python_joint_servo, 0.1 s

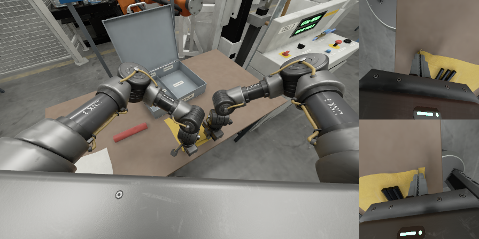R joints 85 18 -124 110 -57 -16 56, 415 -155 836, 0 1 -100, -84 -54 0, 2. L joints 79 -10 -117 102 -67 -16 145, 336 -27 835, 0 0 -100, 84 54 0, 2. Torso joints 811. Base. Head 2 58. Camera 119 2 1492, 53 2 -85, 4 -100 0
right.servo_j([1.489, 0.312, -2.169, 1.915, -0.993, -0.274, 0.980])
right.gripper.move(0.002)
left.servo_j([1.381, -0.175, -2.045, 1.786, -1.177, -0.279, 2.522])
left.gripper.move(0.002)
torso.move(0.811)
base.move(0.000, 0.000, 0.000)
head.move(0.036, 1.013)

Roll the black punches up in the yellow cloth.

right.servo_j([1.486, 0.324, -2.173, 1.941, -0.996, -0.292, 0.989])
right.gripper.move(0.000)
left.servo_j([1.376, -0.189, -2.042, 1.790, -1.186, -0.282, 2.541])
left.gripper.move(0.000)
head.move(0.038, 1.013)
